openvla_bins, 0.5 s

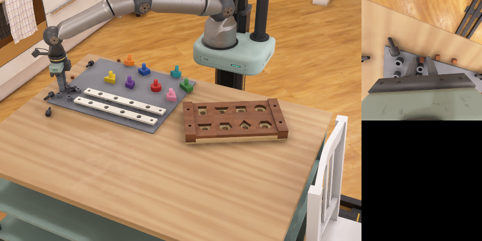R -482 -144 1985, 2 79 61, 5 -61 79, 25. Camera 1098, -1 -80 -60

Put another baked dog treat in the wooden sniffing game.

128 128 128 128 128 128 22
